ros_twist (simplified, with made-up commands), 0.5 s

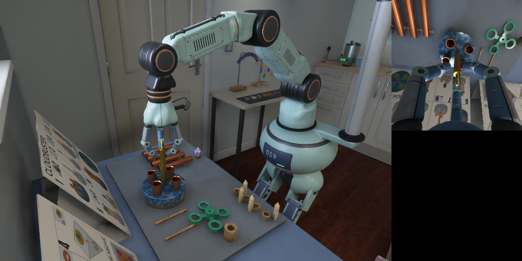R 620 -8 169, 0 0 -100, 42 91 0, 27, tips 0 -22 146, 18 11 146, -19 11 146. Base. Camera 896 515 509, -54 -72 -43, -80 60 1

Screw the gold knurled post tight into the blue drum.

twist: {linear: {x: 0.000, y: 0.000, z: 0.000}, angular: {x: -0.01, y: 0.01, z: 2.06}}
gripper: {position: 0.027}
thumb: {thumb_x: 0.000, thumb_y: 0.000, thumb_z: 0.000}
index: {index_x: 0.000, index_y: 0.000, index_z: 0.000}
middle: {middle_x: 0.000, middle_y: 0.000, middle_z: 0.000}
cmd_vel: {linear: {x: 0.000, y: 0.000}, angular: {z: 0.000}}
